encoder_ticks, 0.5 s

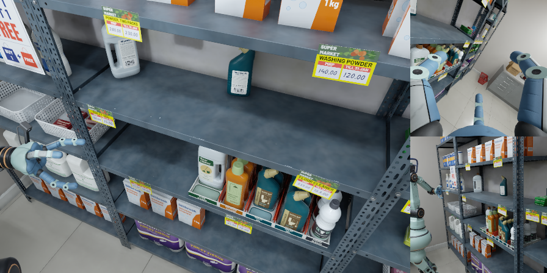R joints -40 -13 137 100 -107 39, 291 -66 478, 35 -94 0, -94 -35 0, 125, tips 0 -71 146, 61 35 147, -60 36 147. Torso joints 313. Base. Camera -41 -615 1071, 66 30 -69, 41 -91 0
1592,1897,3606,3182,830,2496,125,0,-71,146,61,35,147,-60,36,147,313,0,0,2048

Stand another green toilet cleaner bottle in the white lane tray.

1592,1898,3608,3183,830,2497,126,0,-71,146,62,35,147,-61,36,147,313,98,-30,2051
